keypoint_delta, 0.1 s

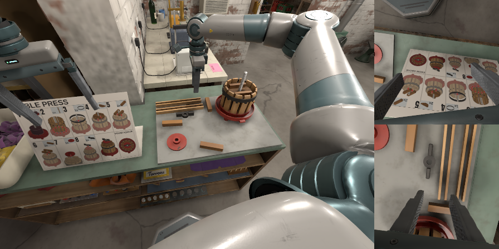R 42 420 606, 0 100 1, -10 -1 99, 49. L -333 275 276, 0 100 0, -90 0 -44, 128. Base. Camera 609, 0 76 64, 100 0 0

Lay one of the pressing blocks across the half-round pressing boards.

R457526454498499497500501497 L500500500 B500500500
